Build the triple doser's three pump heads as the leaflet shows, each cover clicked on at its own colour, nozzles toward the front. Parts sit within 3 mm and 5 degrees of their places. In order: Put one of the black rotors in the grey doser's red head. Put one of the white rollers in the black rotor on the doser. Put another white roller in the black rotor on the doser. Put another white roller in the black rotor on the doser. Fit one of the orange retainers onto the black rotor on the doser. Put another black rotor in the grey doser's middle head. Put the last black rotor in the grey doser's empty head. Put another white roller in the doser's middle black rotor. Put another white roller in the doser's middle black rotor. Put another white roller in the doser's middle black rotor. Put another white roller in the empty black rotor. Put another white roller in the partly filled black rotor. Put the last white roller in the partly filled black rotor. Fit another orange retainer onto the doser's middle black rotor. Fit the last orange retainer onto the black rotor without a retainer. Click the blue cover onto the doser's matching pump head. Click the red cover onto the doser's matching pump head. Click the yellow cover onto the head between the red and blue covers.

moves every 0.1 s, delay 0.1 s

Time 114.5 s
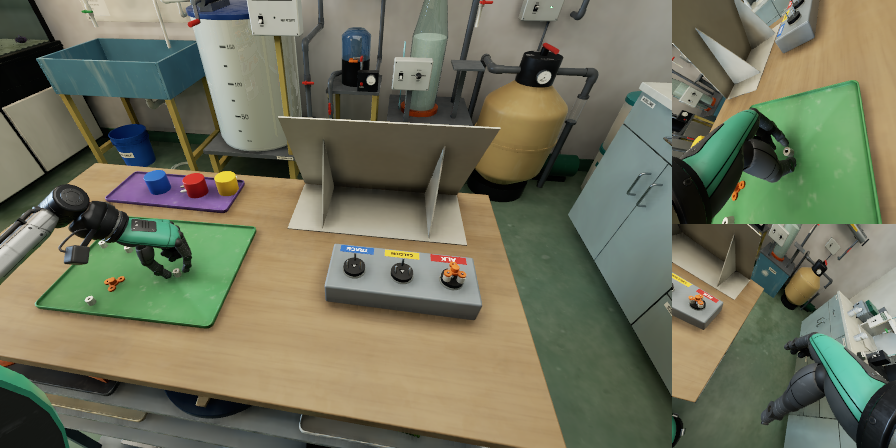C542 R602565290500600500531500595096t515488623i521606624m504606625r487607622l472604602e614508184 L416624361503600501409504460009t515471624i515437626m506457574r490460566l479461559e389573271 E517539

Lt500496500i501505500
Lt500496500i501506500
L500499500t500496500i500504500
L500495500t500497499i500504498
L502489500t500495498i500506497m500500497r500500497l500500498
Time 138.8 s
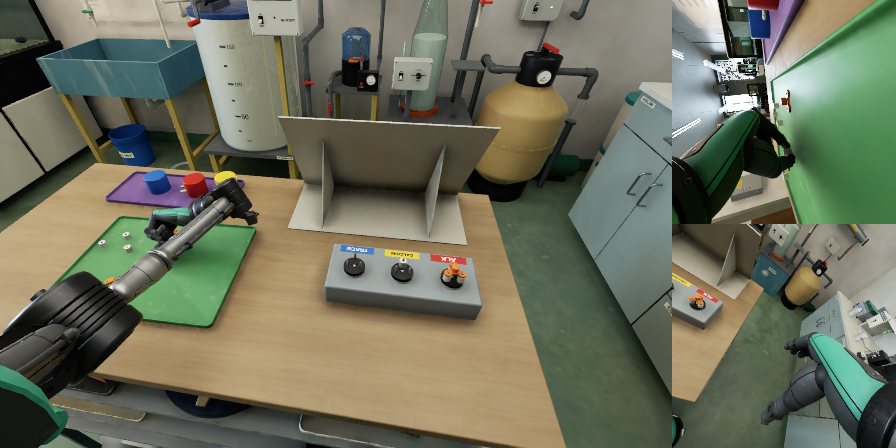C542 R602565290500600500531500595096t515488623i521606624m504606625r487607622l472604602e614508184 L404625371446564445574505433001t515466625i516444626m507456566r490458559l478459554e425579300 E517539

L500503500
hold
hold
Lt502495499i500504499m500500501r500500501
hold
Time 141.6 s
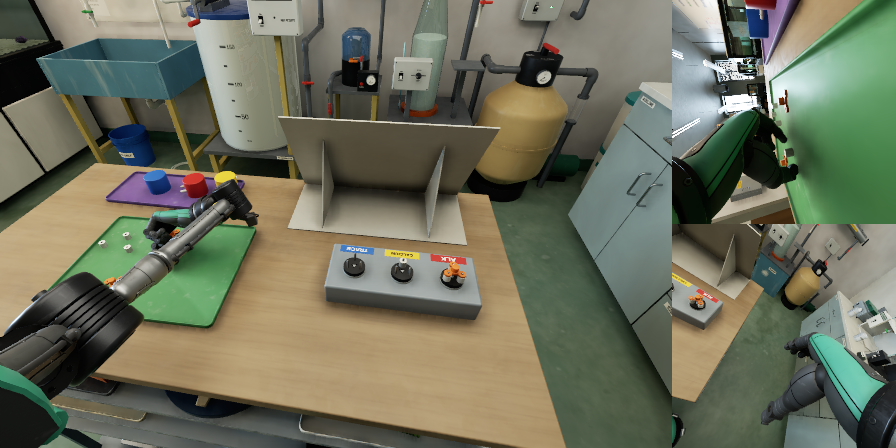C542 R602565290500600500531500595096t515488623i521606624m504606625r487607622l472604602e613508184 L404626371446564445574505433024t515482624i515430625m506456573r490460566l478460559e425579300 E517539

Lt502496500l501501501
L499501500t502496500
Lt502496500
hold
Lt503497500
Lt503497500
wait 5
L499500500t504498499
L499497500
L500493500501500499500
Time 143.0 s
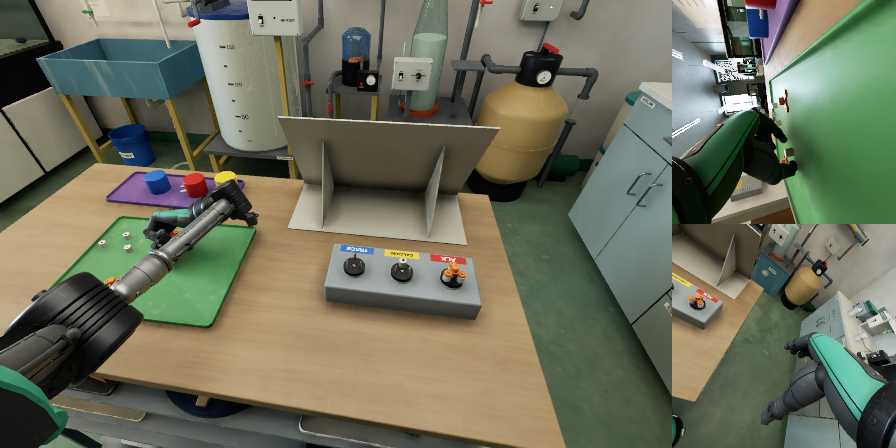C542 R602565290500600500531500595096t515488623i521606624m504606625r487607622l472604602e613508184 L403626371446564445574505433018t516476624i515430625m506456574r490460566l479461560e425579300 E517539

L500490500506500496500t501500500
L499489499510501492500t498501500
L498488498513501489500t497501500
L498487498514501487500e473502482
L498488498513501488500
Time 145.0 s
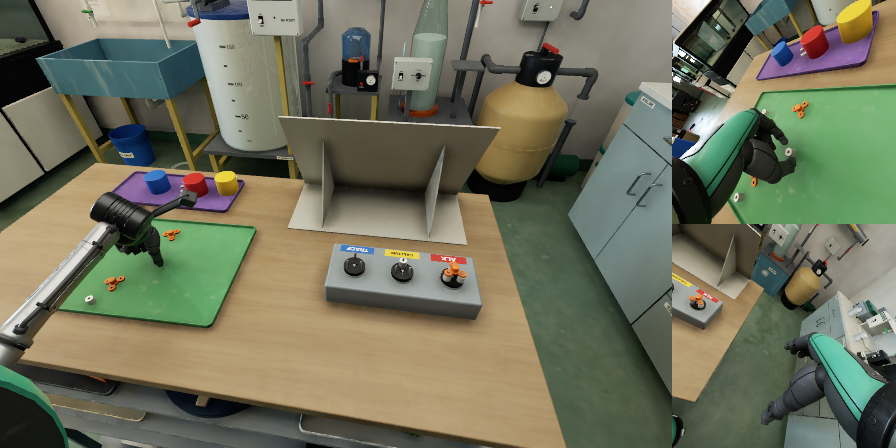C542 R602565290500600500531500595096t515488623i521606624m504606625r487607622l472604602e614508184 L402624369497600502562503422013t515473624i515433625m506456574r490460566l479461559e397585266 E517539

L500500500
hold
Lt500497500i500503500
L501501499t500494500i500506500
L501502499
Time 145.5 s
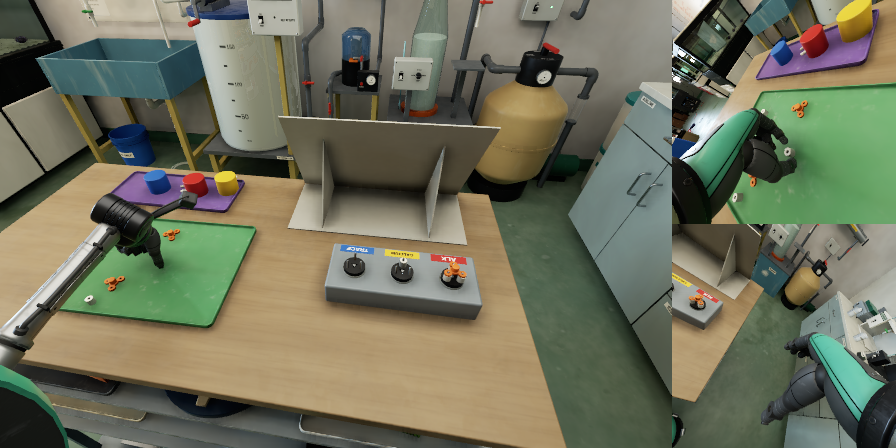C542 R602565290500600500531500595096t515488623i521606624m504606625r487607622l472604602e614508184 L402624369498600503562504422012t515472624i516433626m506456574r490460566l478461559e397585266 E517539

Lt500495500i500506500
L500501500t499496500i500506500
Lt500496500i501506500
Lt500499500i501503500
Lt501495498i501505498m500500499r500500499
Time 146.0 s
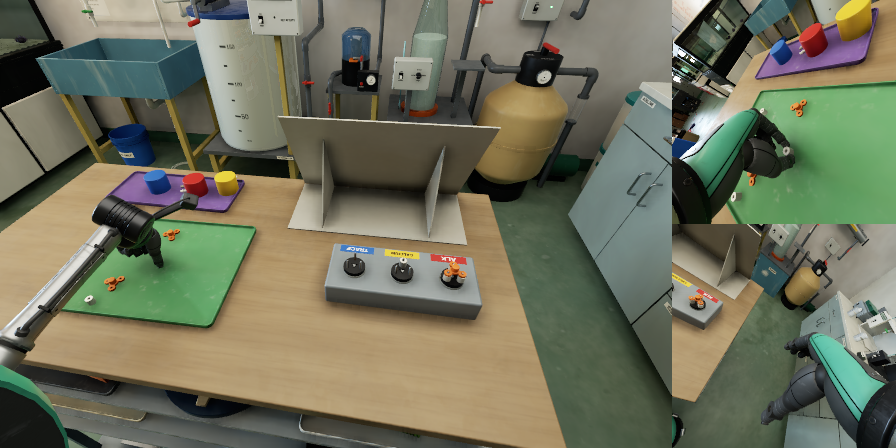C542 R602565290500600500531500595096t515488623i521606624m504606625r487607622l472604602e614508184 L403625369497600503562504422003t515466625i516441626m506456574r490460566l478461559e397585266 E517539

Lt501494498i501506497m500500497r500500497l501499498
Lt501492498i501508498
L500499500m500500497r500500497l501500497
L500494500m500500497r500500497l500500498
L503488499500501500500m500500497l500500498
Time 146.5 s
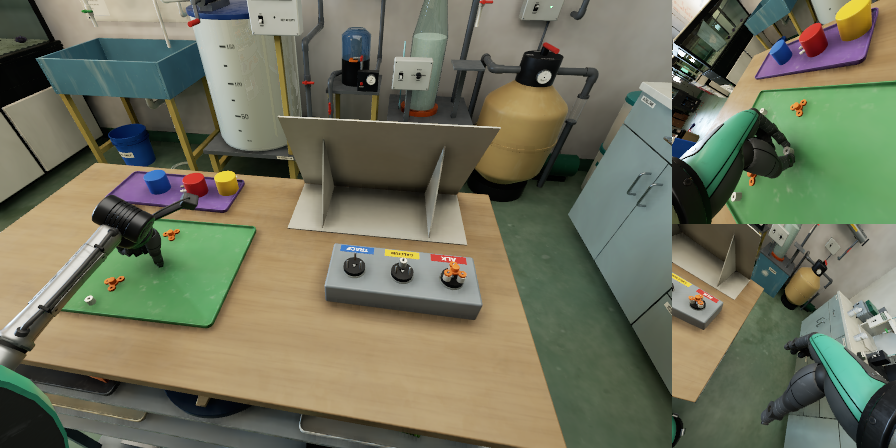C542 R602565290500600500531500595096t515488623i521606624m504606625r487607622l472604602e614508184 L403624369498600502562503422002t516465624i516442626m507456571r490460563l479460557e397585265 E517539

L512483498500503500500
L524481496500506500500m500500497r500499498l500499498
L537481494500510500500
L546482492500513500500e500498503
L550484492499515499500e501498505
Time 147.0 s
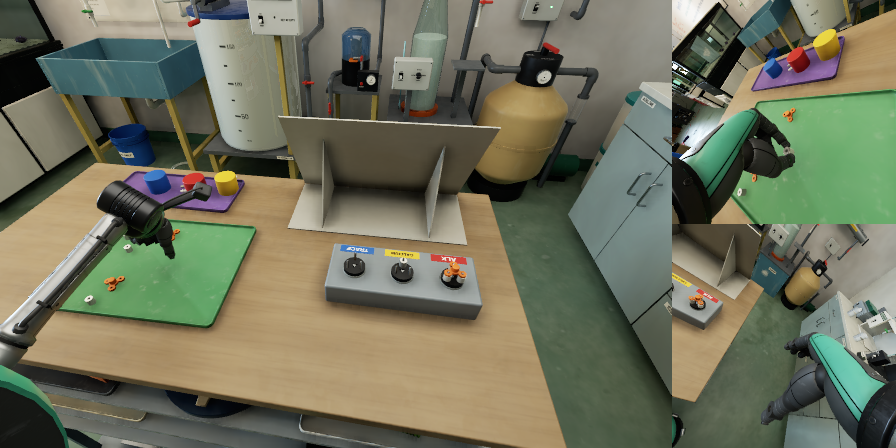C542 R602565290500600500531500595096t515488623i521606624m504606625r487607622l472604602e614508184 L415615367498600503553504415002t516466625i516442626m507456567r490459560l478459554e397585266 E517539

L551485492499515499500e504500508
L552487492500515499500e506502509
L552488491500515500500
L553488491500515500500
L553489491500515499500
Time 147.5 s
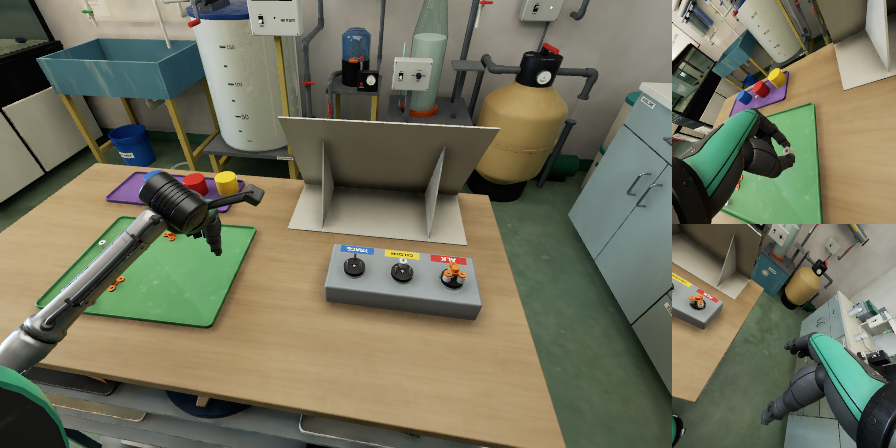C542 R602565290500600500531500595096t515488623i521606624m504606625r487607622l472604602e614509184 L443608362498600504527504404002t516466625i516442626m507456566r490459559l478459554e400585270 E517539

L552490492499515499500
L552491492499515499500
L553492491500515499500
L553492491500515499500
L553492491500515499500
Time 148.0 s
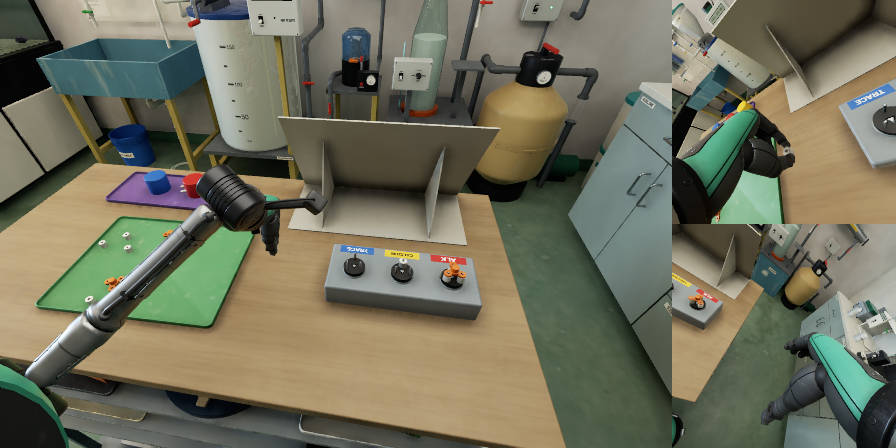C542 R602565290500600500531500595096t515488623i521606624m504606625r487607622l472604602e614509184 L472603356499600503499503400002t516466625i516442626m507456566r490459559l478459554e409588279 E517539

L553493491500514499500
L553495491500514500500
L553495491500515500500
L553496491499515499500
L553497491499515499500e529498515
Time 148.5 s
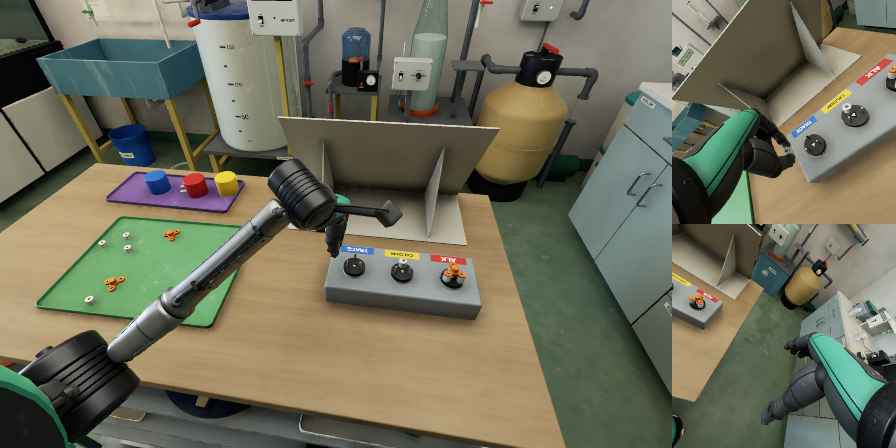C542 R602565290500600500531500595096t515488623i521606624m504606625r487607622l472604602e614509184 L502599351500600503471503404002t516466625i516442626m507456566r490459559l478459554e425590288 E517539

L553499491500515499500
L551500492500514499500
L544504492500512499500
L534508494500509499500
L520510496
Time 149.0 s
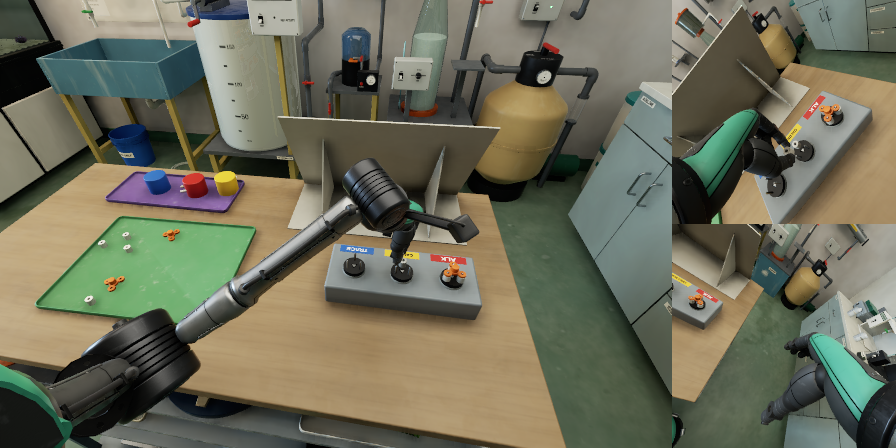C542 R602565290500600500531500595096t515488623i521606624m504606625r487607622l472604602e613508184 L528600346501600502448503415002t516466625i516442626m507456566r490459559l478459554e442588294 E517539

L508509499501501499500
L502506499
L500502500
hold
hold
L499501500
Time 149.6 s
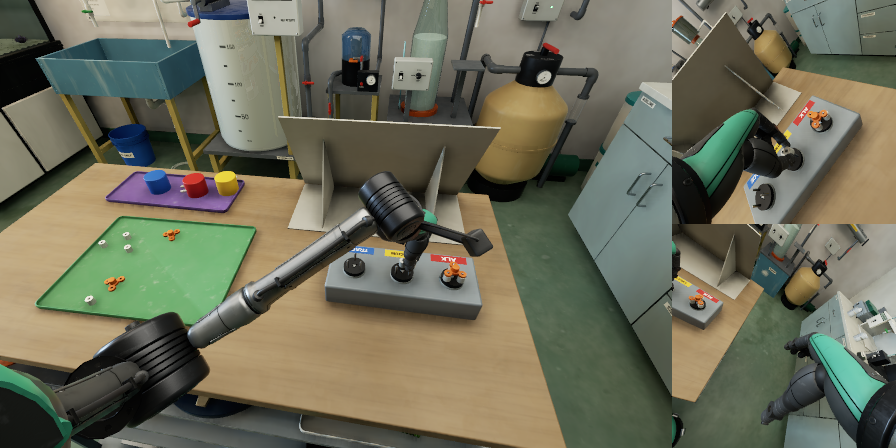C542 R602565290500600500531500595096t515488623i521606624m504606625r487607622l472604602e614508184 L532603345502600503446504416002t516466625i516442626m507456566r490459559l478459554e445589293 E517539

L499502500
L499504500
L499506500
L500504500
hold
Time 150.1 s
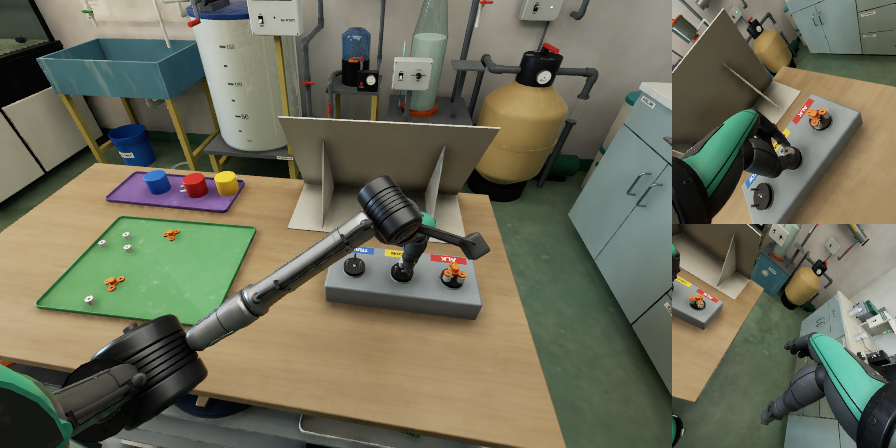C542 R602565290500600500531500595096t515488623i521606624m504606625r487607622l472604602e614508184 L532605345502600503446504416002t516466625i516442626m507456566r490459559l478459554e444590293 E517539

hold
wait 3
L500499499
hold
hold
hold
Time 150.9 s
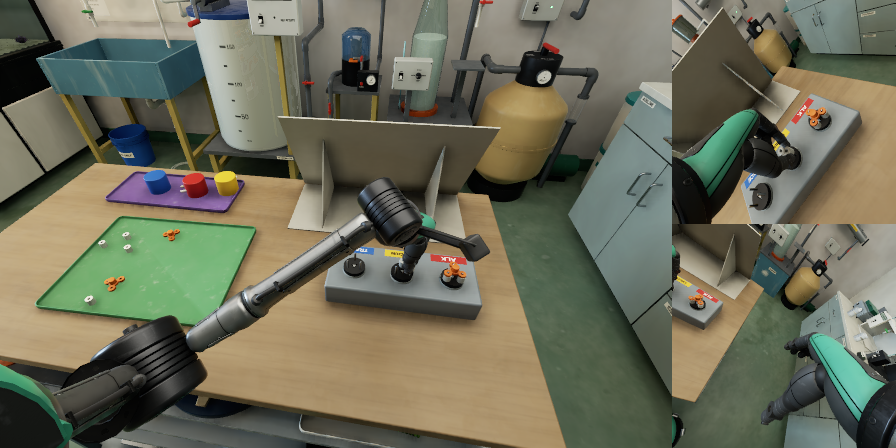C542 R602565290500600500531500595096t515488623i521606624m504606625r487607622l472604602e614508184 L532605345502600503446504416002t516466625i516442626m507456566r490459559l478459554e444590293 E517539

L500504500
L500509500
L499510500
L499508500
hold
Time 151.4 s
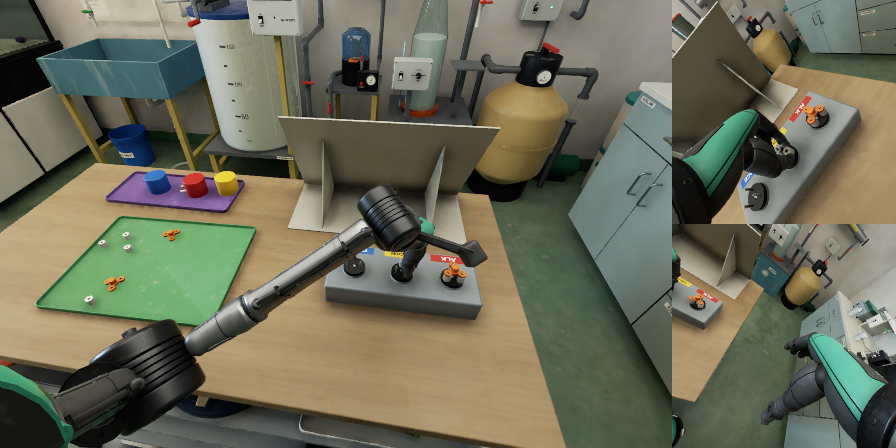C542 R602565290500600500531500595096t515488623i521606624m504606625r487607622l472604602e613508184 L532608345502600503446504416002t516466625i516442626m507456566r490459559l478459554e444591292 E517539

hold
L500500500
Lt502494498r499499499
hold
hold
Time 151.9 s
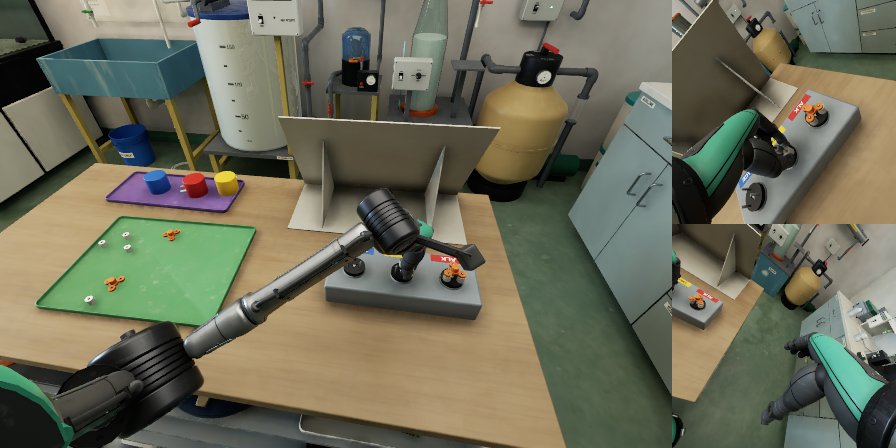C542 R602565290500600500531500595096t515488623i521606624m504606625r487607622l472604602e614508184 L532609345502600503446504416002t516466625i516442626m507456566r490459559l478459554e443591291 E517539

Lt500497500i500504499
L500499500t499500500i500499500r501500500
Lt499501500
Lt499501500i500498500
L500498500t500502500i500498500
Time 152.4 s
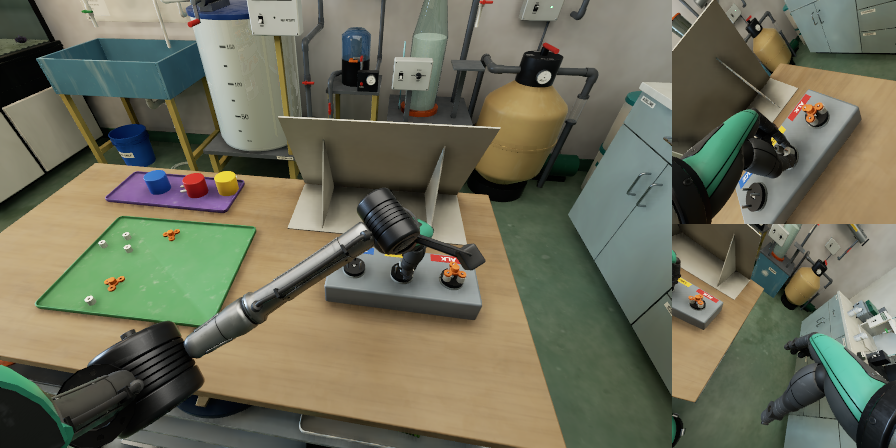C542 R602565290500600500531500595096t515488623i521606624m504606625r487607622l472604602e614508184 L532609345502600503446504416004t516467625i516441626m507456566r490458559l478459554e443591291 E517539

L500496500t500503500i500497500
L500492500t499508499i499491499m500500502r499500502l500500502
L498488500t499506499i499492499m500500505r499500503
L487485503t499504500r499500504
L474485506500499500500i500499500m500500505l500500502
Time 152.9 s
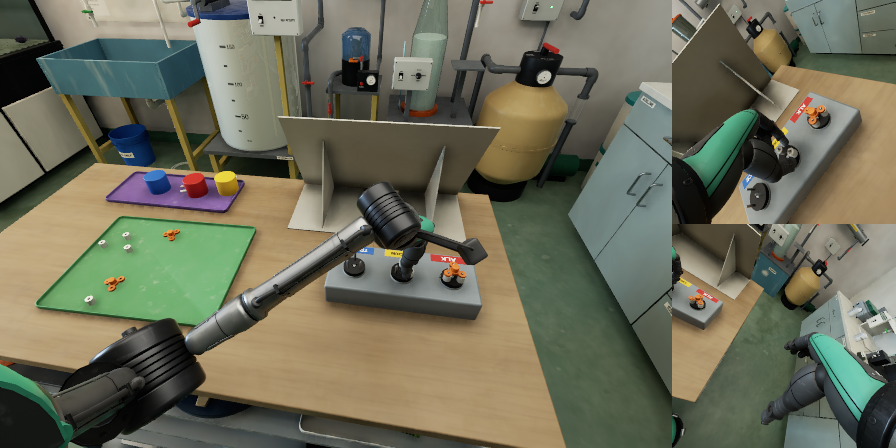C542 R602565290500600500531500595096t515488623i521606624m504606625r487607622l472604602e613508184 L531606345502600503446504416014t515474624i516433626m507456568r490458561l478459555e444590292 E517539

L460489508499498500500r500500502
L451493510499497500500i500501500r500500502l500500502
L447496511500497500500m500500502
L447497511500497500500e459493491
L447499511499496501500r500501501l500501501
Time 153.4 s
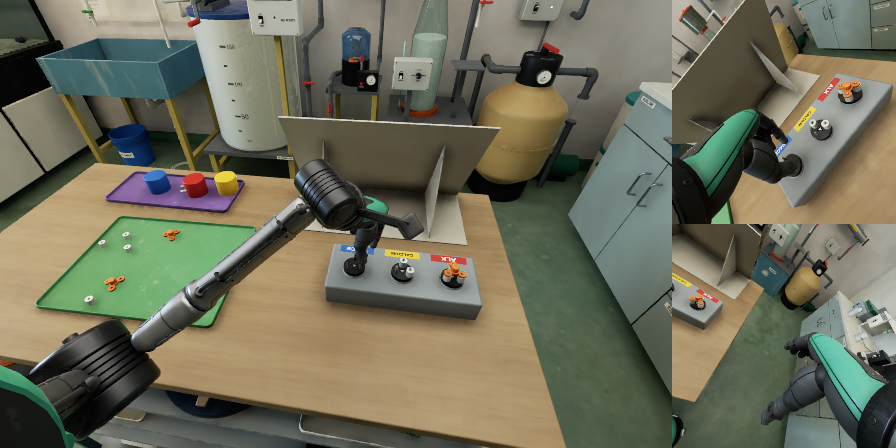C542 R602565290500600500531500595096t515488623i521606624m504606625r487607622l472604602e614508184 L510601350502600503450504414015t515475625i515432625m507456573r490458564l478459558e428589290 E517539

L447500511499496501500
L447501511500497500500
L447501511500497500500r500501501l501500501
L447502511500497501500l501500501
L447503511500497501500
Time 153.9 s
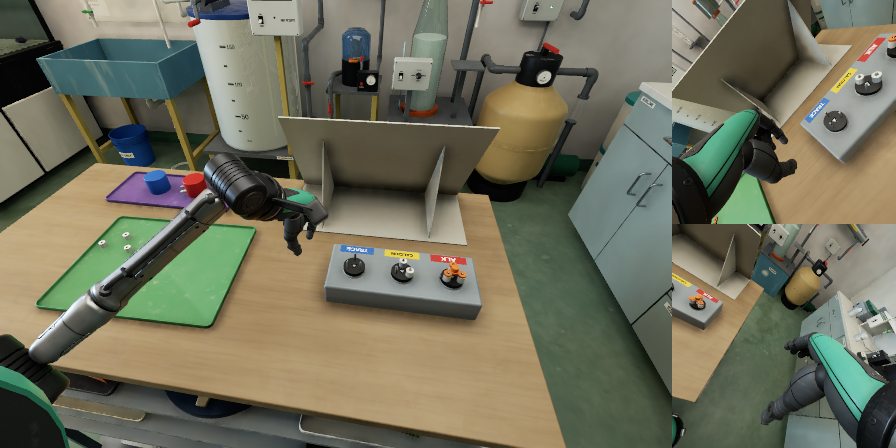C542 R602565290500600500531500595096t515488623i521606624m504606625r487607622l472604602e614509184 L481601357502600503455504411015t515475625i515432625m507456574r490460565l478460559e407584283 E517539

L447503511500496500500l501501500
L447504511500496500500
L447505511500497501500
L447505511499497501500
L447505511499496500500
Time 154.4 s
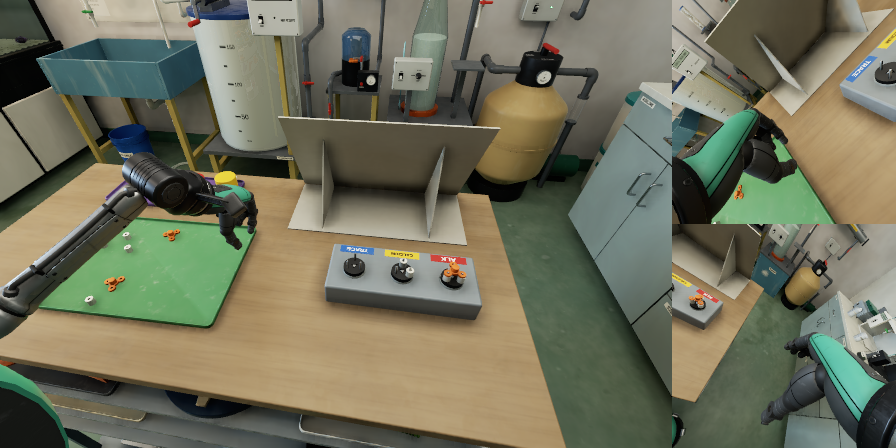C542 R602565290500600500531500595096t515488623i521606624m504606625r487607622l472604602e614509184 L452603363501600503461504408015t515475625i515432625m507456574r490460566l479461559e392576273 E517539

L447506511500496500500
L447507511500497501500
L448508511500497501500
L448508511500497500500
L448509510500496500500
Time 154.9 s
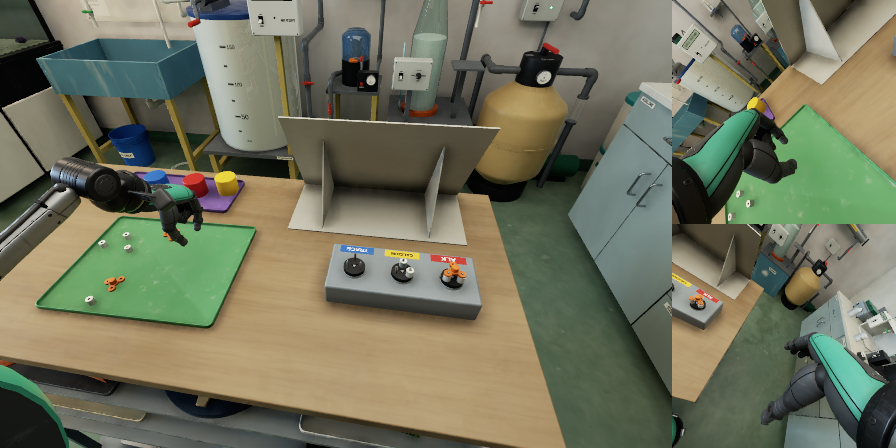C542 R602565290500600500531500595096t515488623i521606624m504606625r487607622l472604602e614509184 L423606370501600503467503406015t515475625i515432625m507456574r490460566l479461559e387572267 E517539

L448511510500496501500
L448513510500497501500
L449514511500497501500
L453517510500497501500
L462520508500497500500
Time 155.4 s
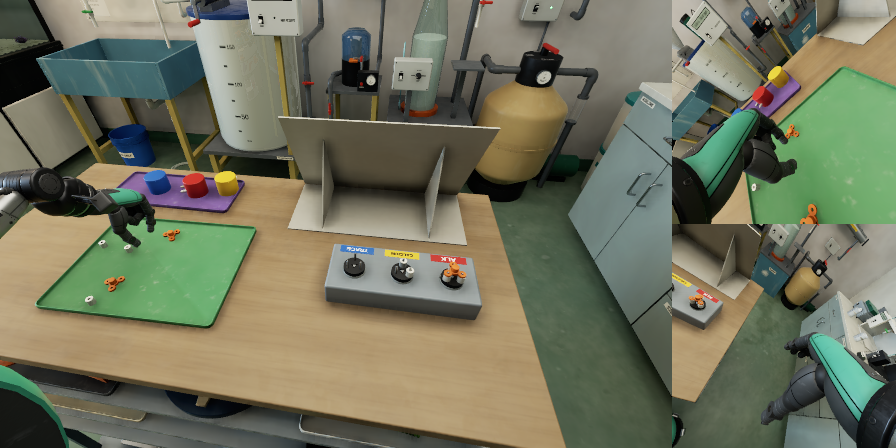C542 R602565290500600500531500595096t515488623i521606624m504606625r487607622l472604602e614509184 L394613376501600503473503404015t515475625i515432625m507456574r490460566l479461559e386570269 E517539

L473521505
L486519503
L496514501
L500507500
hold
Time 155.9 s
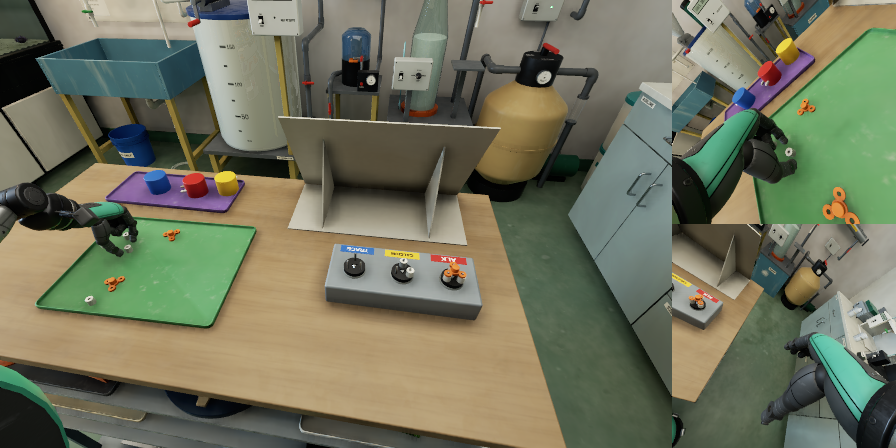C542 R602565290500600500531500595096t515488623i521606624m504606625r487607622l472604602e614508184 L382623379502600503475503403015t515475625i515432625m507456574r490460566l479461559e389572273 E517539

hold
hold
L500502500500499500500t500494500i500505500
L500503500
L500503500t500494500i500505500
Lt500494500i500505500
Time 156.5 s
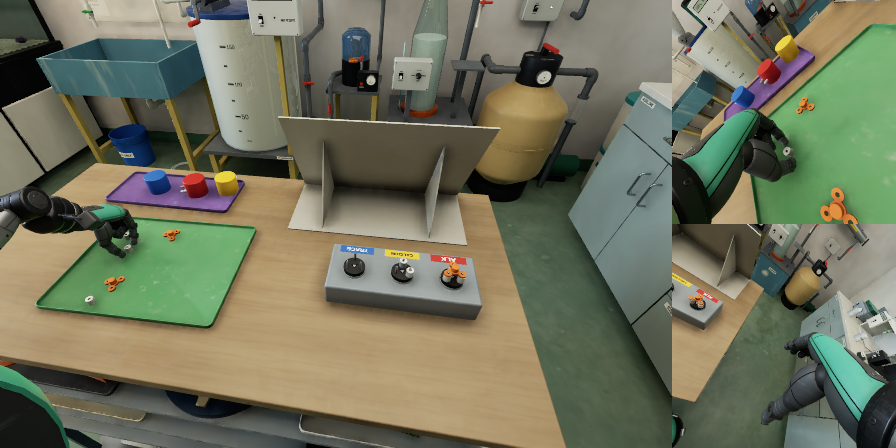C542 R602565290500600500531500595096t515488623i521606624m504606625r487607622l472604602e614509184 L382624379501600503476503403010t515471625i515436626m507456574r490460566l479461559e389572273 E517539

Lt500495500i500505500
Lt500495500i500506500
Lt500498500i500503500
Lt501494498i501505498m500500499r500499499
Lt501493497i501506497m500500497r500500497l500500498
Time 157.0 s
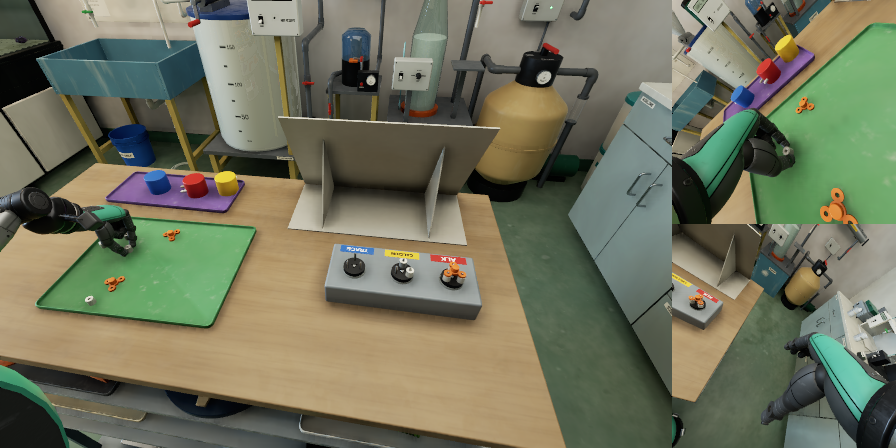C541 R602565290500600500531500595096t515488623i521606624m504606625r487607622l472604602e614509184 L382624379501600503476503403003t515466625i515440626m507456574r490460566l479461559e389572273 E517539

L500499500t500491498i501508498l500500497
L500494500t500492498m500500497r500500497
L503488499m500500497r500500497l501500497
L514483497m500500497
L526481495501499501500
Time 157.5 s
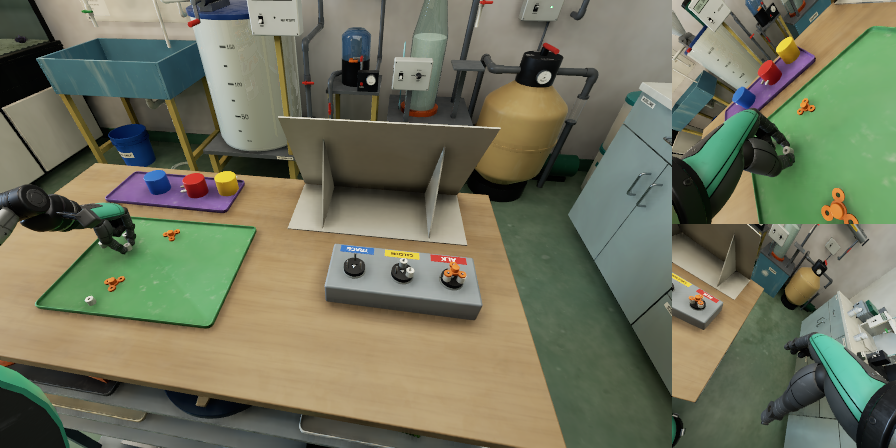C542 R602565290500600500531500595096t515488623i521606624m504606625r487607622l472604602e614508184 L382622379501600503476503403001t515465625i516441626m507456571r490460562l479461556e389571272 E517539

L538481492501497501500m500500497r500499498l500499499
L547482490500497500500
L552484489500497499500
L553486490500497499500
L553489490499497500500r500499499l500499499
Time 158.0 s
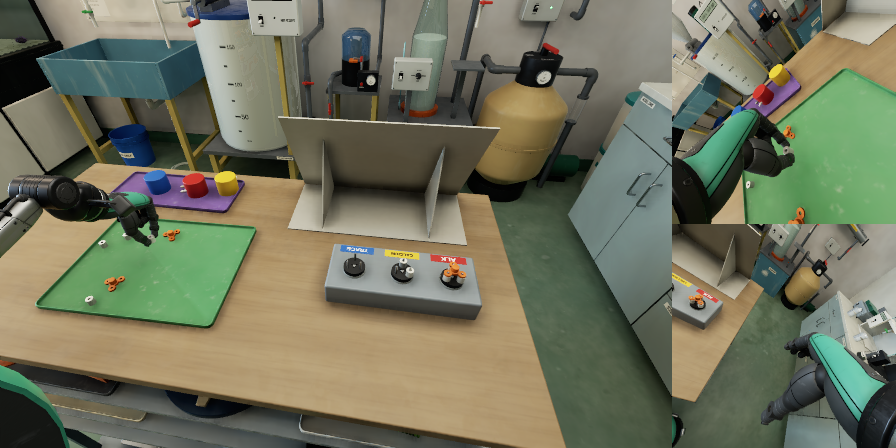C541 R602565290500600500531500595096t515488623i521606624m504606625r487607622l472604602e614509184 L404612374500600504481504402001t515465625i516441626m507456567r490460560l479460554e386572266 E517539

L553489490500497500500
L553489489500497499500
L554490488500497499500
L554491489500497500500
L554491489500497500500
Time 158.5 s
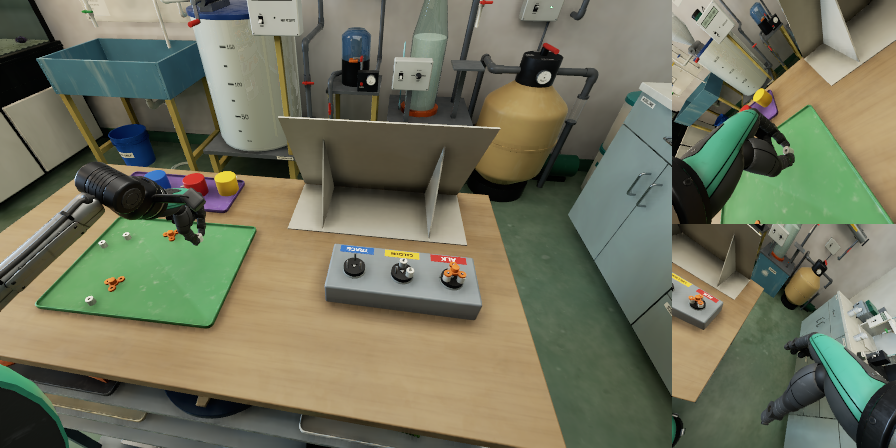C542 R602565290500600500531500595096t515488623i521606624m504606625r487607622l472604602e614509184 L433607368500600504486504401001t515465625i516441626m507456567r490459559l478459553e390576268 E517539

L554491489500497499500
L554492489500498499500
L554493489499498499500
L554493489499497499500
L554494489500497500500
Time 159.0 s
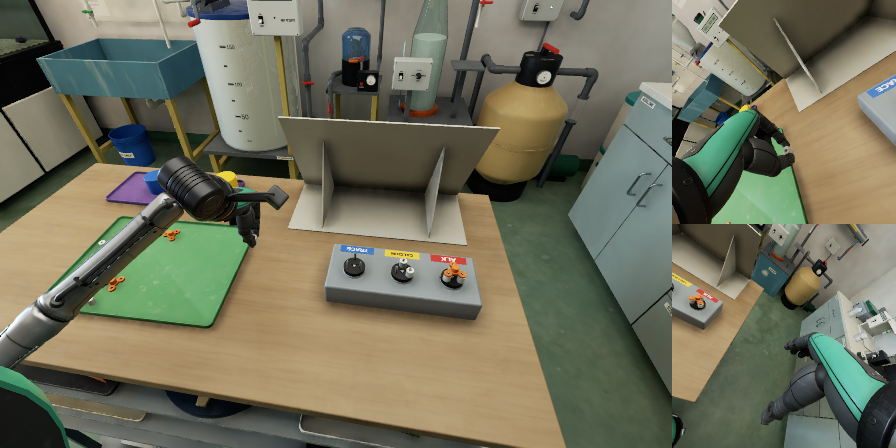C542 R602565290500600500531500595096t515488623i521606624m504606625r487607622l472604602e614509184 L462602361500600503492503400001t515465625i516441626m507456567r490459559l478459553e402583278 E517539

L554494488500497500500
L554495488500497500500
L554496489500497500500
L555497489500497500500
L554498488500497500500
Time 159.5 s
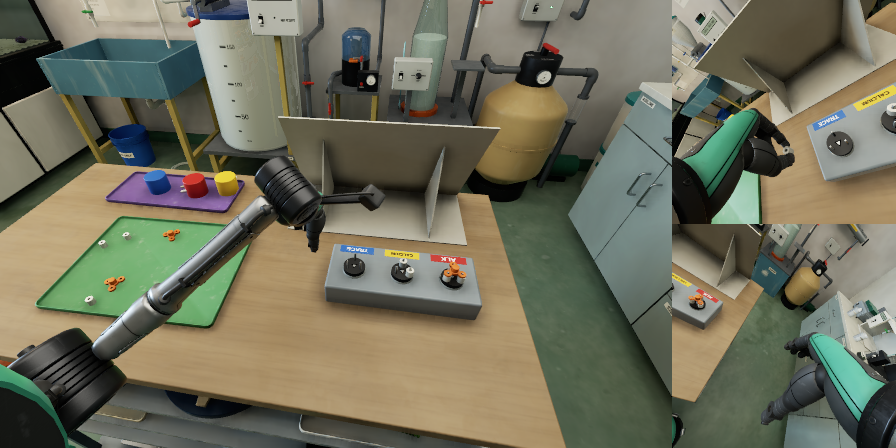C542 R602565290500600500531500595096t515488623i521606624m504606625r487607622l472604602e614509184 L492600354500600503498503400001t515465625i516441626m507456567r490459559l478459553e424589289 E517539

L554500488500498500500
L552501489501498499500
L545504490501498499500
L536507492500498500500e528497502
L522510495
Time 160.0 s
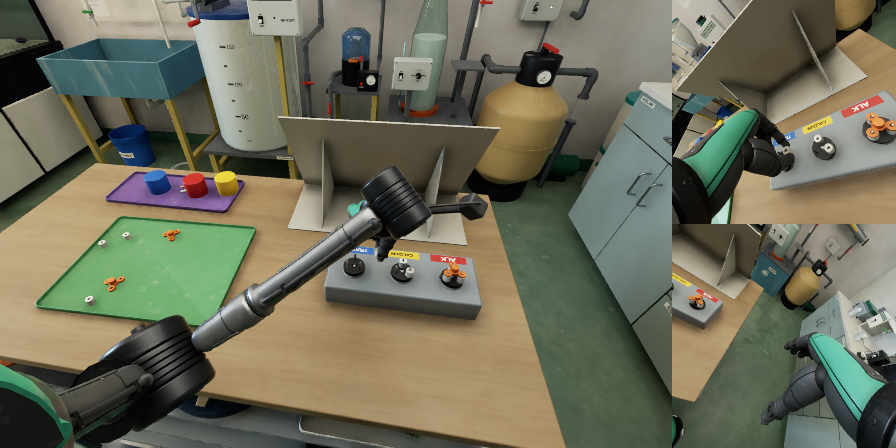C542 R602565290500600500531500595096t515488623i521606624m504606625r487607622l472604602e613509184 L520600348500600504503504400001t515465625i516441626m507456567r490459559l478459553e448590293 E517539

L509510498
L502507499
hold
hold
Lt500493498i502509497
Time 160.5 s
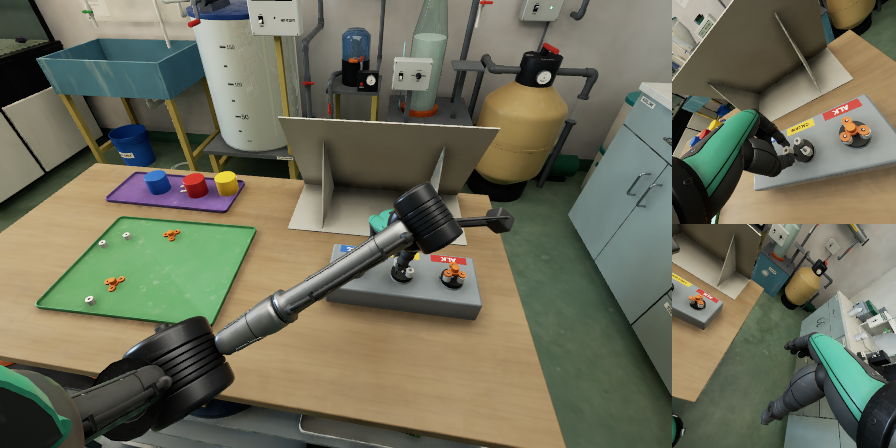C542 R602565290500600500531500595096t515488623i521606624m504606625r487607622l472604602e614509184 L526604346500600503504503400001t515465625i516441626m507456567r490459559l478459553e453590292 E517539

hold
hold
L500500499
L500503499
L500506499
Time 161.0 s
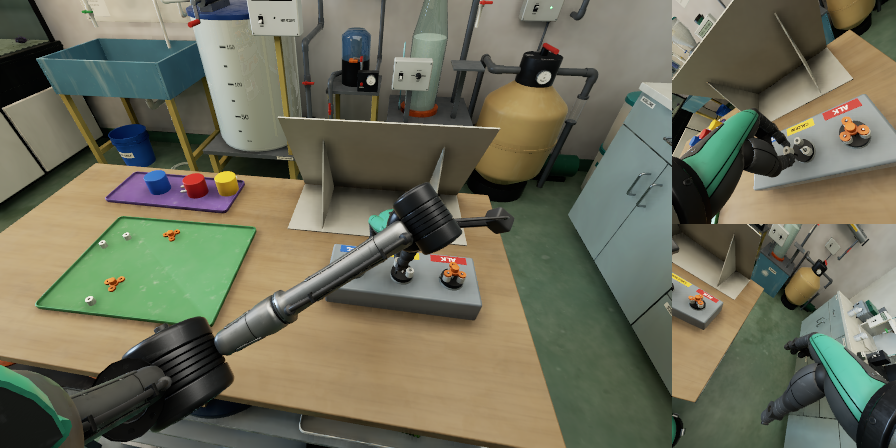C542 R602565290500600500531500595096t515488623i521606624m504606625r487607622l472604602e614509184 L526604346500600503504503400001t515465625i516442626m507456567r490459559l478459553e453590292 E517539

hold
hold
hold
L500504500
L500509500
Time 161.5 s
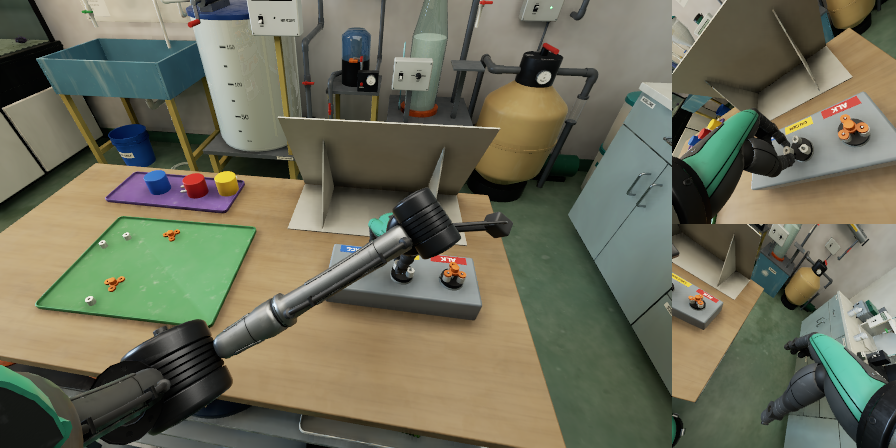C542 R602565290500600500531500595096t515488623i521606624m504606625r487607622l472604602e614509184 L526606346500600503504503400001t515465625i516442626m507456567r490459559l478459553e452590292 E517539

L499510500
L499508500
L500504500
hold
hold
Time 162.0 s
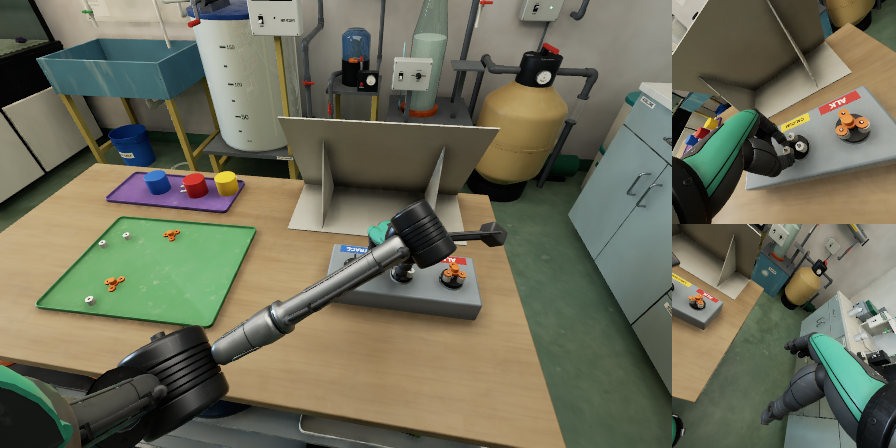C542 R602565290500600500531500595096t515488623i521606624m504606625r487607622l472604602e614509184 L526610346500600503504503400001t515465625i516442626m507456567r490459559l478459553e451591290 E517539

Lt500496499i500504499
L500499500t499500500i500501500
Lt500501500i500499500
L500499500t500502500i500499500
L500498500t500502500i500498500
L500496500t500503500i500497500
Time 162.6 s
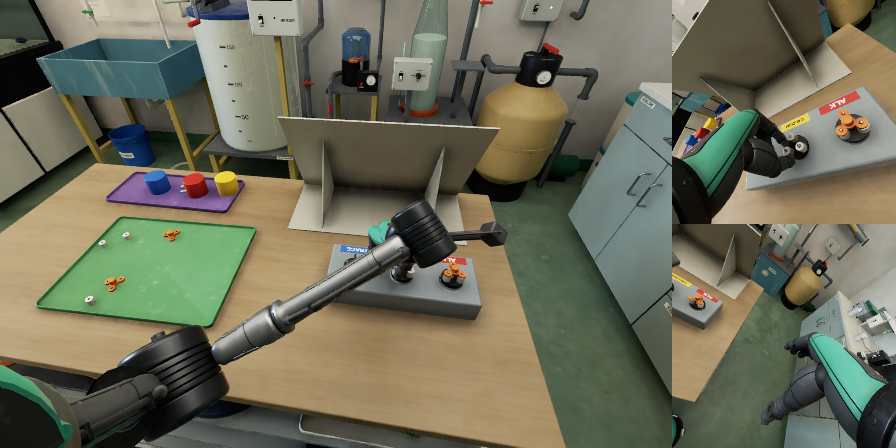C541 R602565290500600500531500595096t515488623i521606624m504606625r487607622l472604602e614509184 L526610346500600503504503400004t515467625i516440626m507456567r490459559l478459553e451591290 E517539

L500492500t500507499i499492499m500500502r500500502l500500502
L497488500l500500503
L485486499500503500500l500502505
L471486499500507500500m499500502r500500502
L458490499500512500500l501501503e454500497
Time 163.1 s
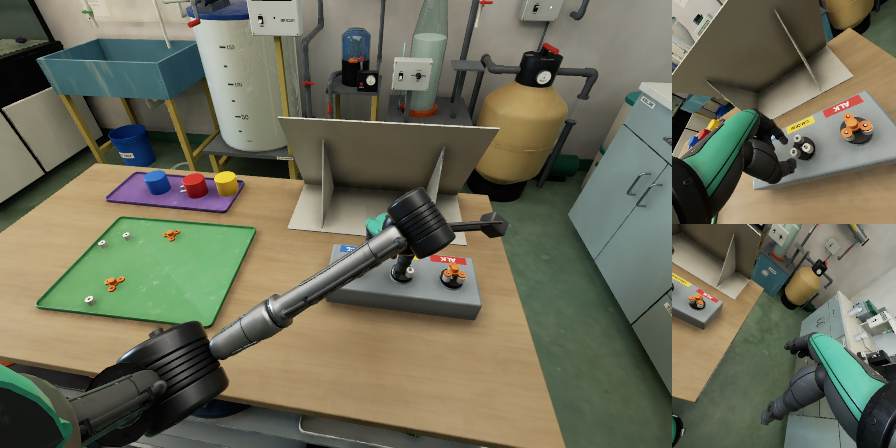C541 R602565290500600500531500595096t515488623i521606624m504606625r487607622l472604602e613509184 L523605346500600503502503400015t515474624i515432625m507456568r490459561l478460556e449591291 E517539

L448495500499516500500m500500502r500500502e441498493
L444498499499517500500m500500502r500500502
L444499498500518500500i500501500m500500502r500500502l500500501
L445500499500518500500m500500502r500500502
L445502499499517500500m500500502
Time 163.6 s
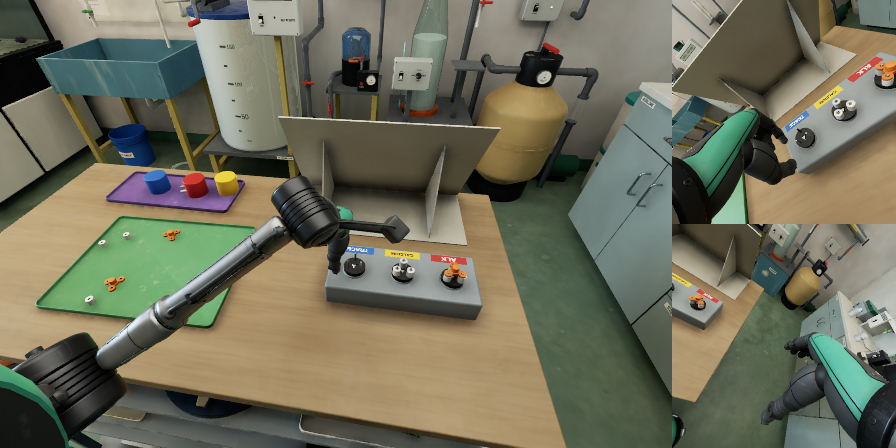C542 R602565290500600500531500595096t515488623i521606624m504606625r487607622l472604602e614509184 L496602346501600504474504404016t515475624i515431625m506456571r490459564l479461559e419589286 E517539

L444503498499517500500m500500502r500501501
L444503498499518500500m500500502r500501501
L444504498499518500500
L445505499499517500500e464464468
L446504499500517500500e478479468
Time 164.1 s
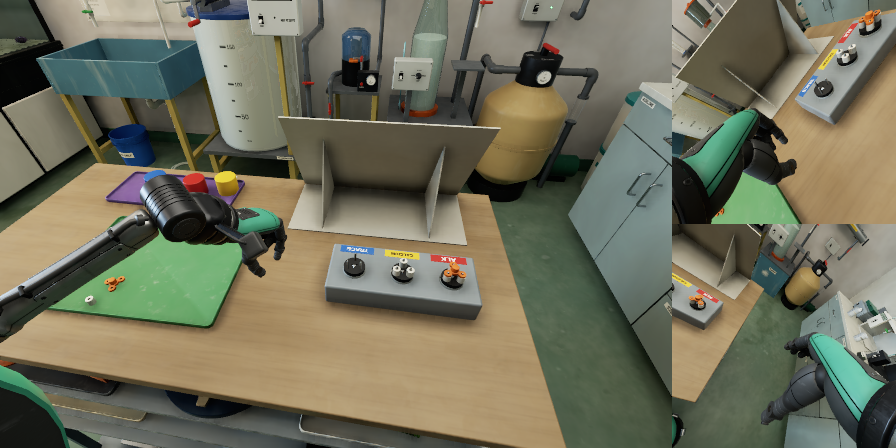C542 R602565290500600500531500595096t515488623i521606624m504606625r487607622l472604602e614508184 L466603345502600503443503418015t515475624i515432625m506457574r490460566l479461560e387571270 E517539

L445505499500517500500e489493469
L444507498499518501500e496501475
L444507498499518501500
L444508498498517500500
L444509498498517500500
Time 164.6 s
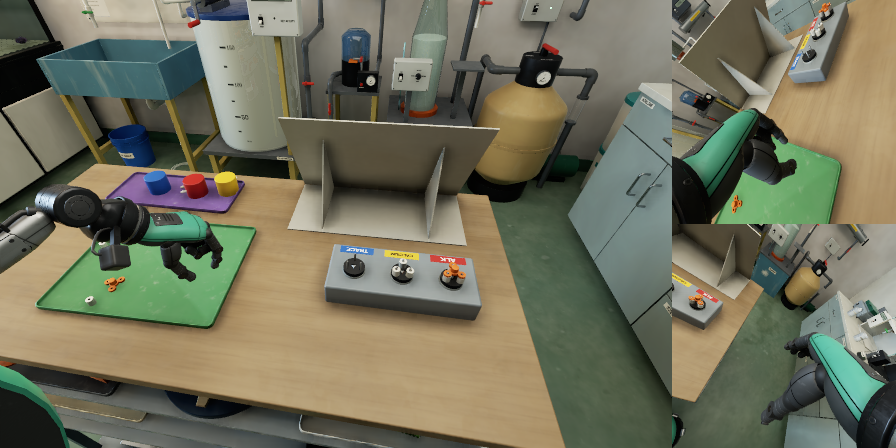C541 R602565290500600500531500595096t515488623i521606624m504606625r487607622l472604602e614509184 L436606345503600503420504441015t515475624i515432625m506457574r490460566l479461560e381566255 E517539

L445510498499518501500
L445511498499518501500
L445511498498518500500
L445512497498518500500
L447514497498518501500
